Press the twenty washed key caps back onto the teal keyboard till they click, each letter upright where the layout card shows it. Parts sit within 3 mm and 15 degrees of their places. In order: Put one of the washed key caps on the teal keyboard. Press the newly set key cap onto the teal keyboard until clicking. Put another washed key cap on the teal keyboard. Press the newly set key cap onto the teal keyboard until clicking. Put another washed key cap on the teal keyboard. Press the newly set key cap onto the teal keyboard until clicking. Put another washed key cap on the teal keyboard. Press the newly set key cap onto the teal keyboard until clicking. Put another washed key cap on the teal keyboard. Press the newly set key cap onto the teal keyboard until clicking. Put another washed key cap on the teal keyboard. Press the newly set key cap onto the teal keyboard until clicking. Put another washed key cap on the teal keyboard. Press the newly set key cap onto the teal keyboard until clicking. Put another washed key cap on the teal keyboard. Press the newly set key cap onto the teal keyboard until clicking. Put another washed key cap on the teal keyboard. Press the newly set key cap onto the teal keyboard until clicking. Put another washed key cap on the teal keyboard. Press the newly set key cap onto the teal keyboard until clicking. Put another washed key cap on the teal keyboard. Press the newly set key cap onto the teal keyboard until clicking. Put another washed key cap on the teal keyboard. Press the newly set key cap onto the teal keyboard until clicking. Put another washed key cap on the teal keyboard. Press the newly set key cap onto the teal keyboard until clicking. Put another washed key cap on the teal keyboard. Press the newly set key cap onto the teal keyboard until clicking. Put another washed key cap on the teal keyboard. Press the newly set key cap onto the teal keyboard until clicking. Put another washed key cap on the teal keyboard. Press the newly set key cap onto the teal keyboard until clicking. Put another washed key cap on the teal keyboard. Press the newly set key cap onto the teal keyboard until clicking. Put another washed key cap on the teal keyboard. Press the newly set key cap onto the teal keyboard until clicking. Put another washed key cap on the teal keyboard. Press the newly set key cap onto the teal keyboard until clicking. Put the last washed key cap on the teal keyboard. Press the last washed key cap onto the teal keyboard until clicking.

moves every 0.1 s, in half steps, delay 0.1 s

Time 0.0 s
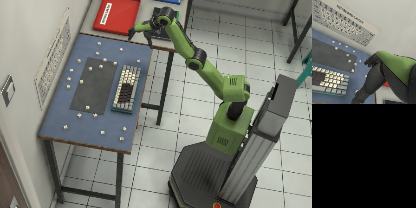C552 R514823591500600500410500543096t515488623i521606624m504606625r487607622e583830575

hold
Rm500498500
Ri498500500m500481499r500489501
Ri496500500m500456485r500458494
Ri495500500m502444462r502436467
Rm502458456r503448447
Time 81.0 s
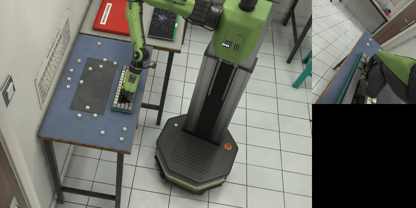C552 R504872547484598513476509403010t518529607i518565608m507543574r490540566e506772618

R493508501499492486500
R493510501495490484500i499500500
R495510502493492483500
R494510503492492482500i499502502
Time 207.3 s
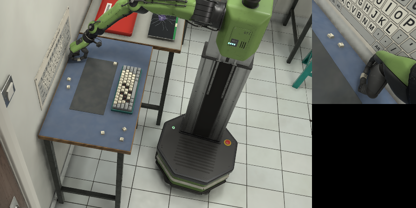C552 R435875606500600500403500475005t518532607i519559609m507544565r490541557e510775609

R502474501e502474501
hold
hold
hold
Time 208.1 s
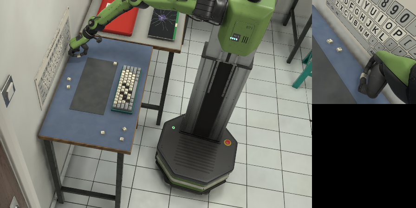C552 R435870605501600500404501473005t518532607i519559609m507545563r490542556e510771609

R529508438502474492500
R539508421502466492500
R546508411502464492500
R551506412500464491500
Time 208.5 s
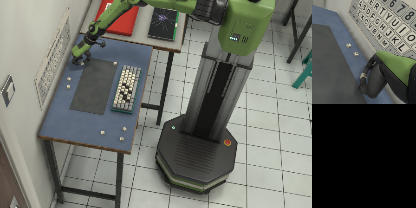C552 R442872592505600502411506455005t518532607i519559609m507545563r490542556e508769608

R553502411500462491500
R558500411500462491500
R561500413501462494500
R566498413499462493500
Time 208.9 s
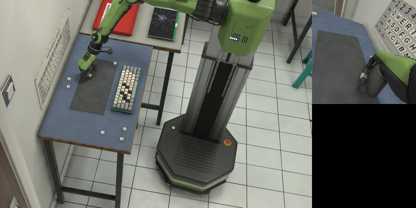C552 R453873574510599505426511433005t518532607i519559609m507545563r490542556e504764605

R569494415498462495500
R571490416498462495500
R573484417497462496500
R576482419499462497500
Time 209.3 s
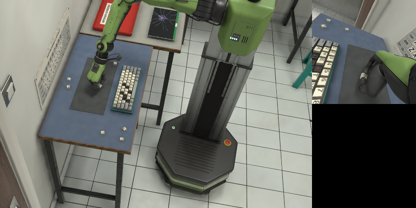C552 R470871554511599508451512414005t518532607i519559609m507545563r490542556e500759600

R580482425498462499500
R584484434496462498500
R590492451495462502500
R592502473493466505500
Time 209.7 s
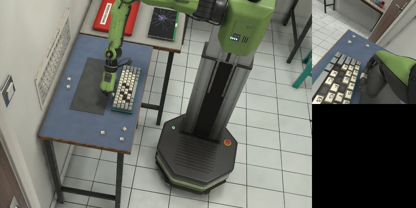C552 R485868541509599509473511404005t518532607i519559609m507545563r490542556e498755596

R571512496491476509500
R542516511492486507500
R516512513495494504500
hold
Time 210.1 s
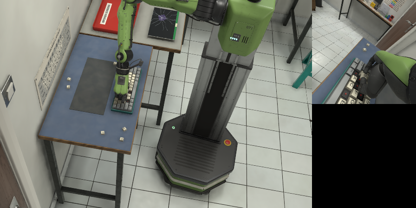C552 R498871540503600505488505401005t518532607i519559609m507545563r490542556e501760602

hold
R501500498
Rt499503498i501494496r500501499
R502502501497502501500
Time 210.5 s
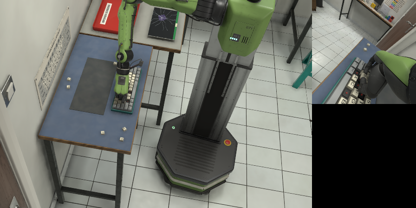C552 R498871540502600505489505401005t518532607i519559609m507545563r490543556e502761603

R502506501496502503500
R502508501495502502500
R501506503
R499506502497502501500
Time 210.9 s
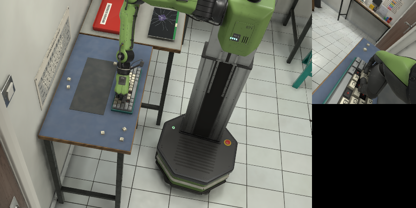C552 R498872540502600502487502401005t518532607i519559608m507545563r490543555e504764605

R500504500496502503500
hold
hold
hold
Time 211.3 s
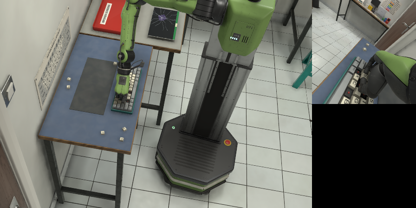C552 R498873541501600500486500401005t518532607i519559608m507545563r490543555e506766607

Rt499503499i500495498
Rt500501499i500498499
R500500500t500499500i500501500
Rt500498500i500502500
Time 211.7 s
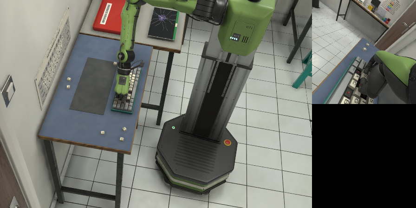C552 R498873541501600500486500401005t518532607i518560608m507545563r490543555e506766607

Rt500496501i500504500
Rt500497500i500505500m500500501r500499501
Rt500499500i500503500m500499505r500498505
Rt500501499m500500506r500498508
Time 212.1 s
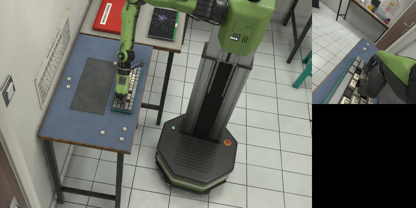C552 R498873541501600500486500401011t518528607i518564608m507545564r490543556e506766607

Rm500500506r500498508
R501498498501500498500m500500506
R500496500502498496500m500499505r500500503
R500496516503492490500i499500500
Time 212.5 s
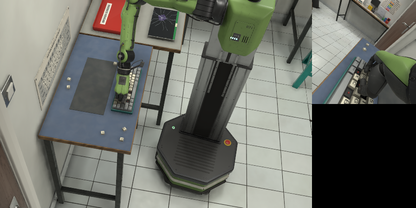C552 R498872541502600500487501401010t518529606i518564608m507544573r490540565e505765606

R498500533501490485500r500500501
R499502527500494491500
R500506512500500500500
R504506502502504505500
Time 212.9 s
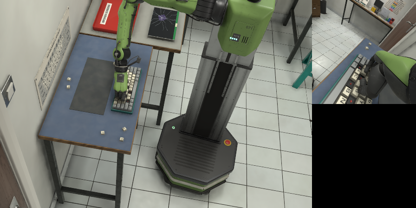C552 R498873545508600501491502400009t518530606i517564608m507543574r490540566e504763605

R503506499501504507500
R502508501501504507500
R501508503
R500508504501502503500
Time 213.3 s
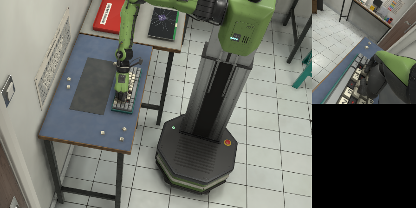C552 R498874545503600501488502401009t518530606i518563606m507543574r490540566e506765607

Ri500502502
Ri499502503
hold
R501502503t500499502
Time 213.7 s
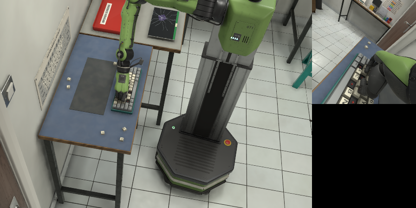C552 R498874545503600501488501401008t517530605i518563606m507543574r490540566e506765608

R500488500508496493500i499503504
R499472493515492485500t500493503i499509503
R489462466510488485500t499492501i499510501
R478458445502486492500i499506498
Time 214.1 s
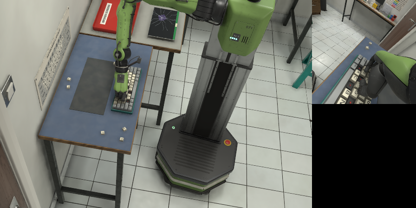C552 R498870544509599507492508401015t517526608i517569609m507543574r490540566e501760602

R468452430496488498500t500498498i500501498
R462448420496488500500
R459444416496488500500t500500499
R460440414493488501500
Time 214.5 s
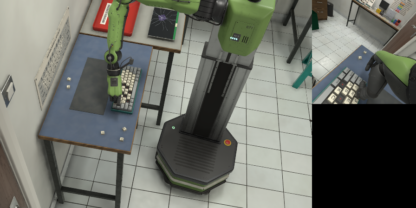C552 R491860528511599506502506400020t517522606i517572607m507543574r490540566e494751588

R463436418493490501500
R465432422495490502500
R466430424494490503500
R467428427494490503500
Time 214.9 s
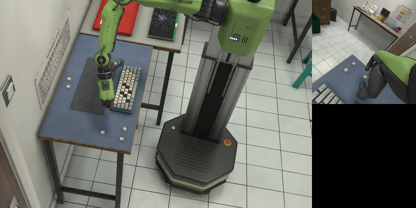C552 R483847511510599503510502401021t517522606i517572607m507543574r490540566e491742575

R468424430494492503500
R470424434494492503500
R479436447496492503500
R487456465
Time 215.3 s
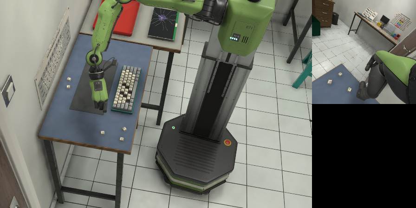C552 R475830495507600499517498401021t517522606i517572607m507543574r490540566e491732563

R493478483499498502500
hold
hold
hold
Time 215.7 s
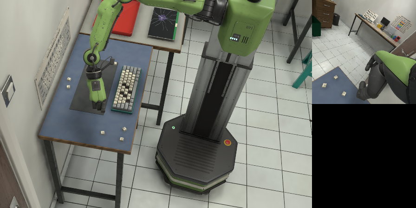C552 R474827493507600499518498402021t517522606i517572607m507543574r490540566e491730561

hold
hold
R500504500
R500514500e501516503
R500528500e499530502
